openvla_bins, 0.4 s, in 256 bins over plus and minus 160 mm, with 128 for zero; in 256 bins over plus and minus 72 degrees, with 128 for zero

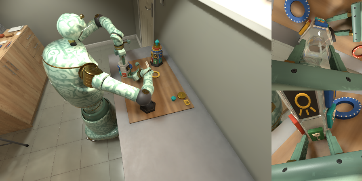R -47 -134 1078, -66 -2 75, 55 -69 47, 42. L -106 -239 997, 10 61 78, 42 69 -59, 52. Base. Camera 787, -11 -62 -78

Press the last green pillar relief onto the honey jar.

128 130 131 128 128 128 98 128 128 128 128 128 128 96 128 128 128
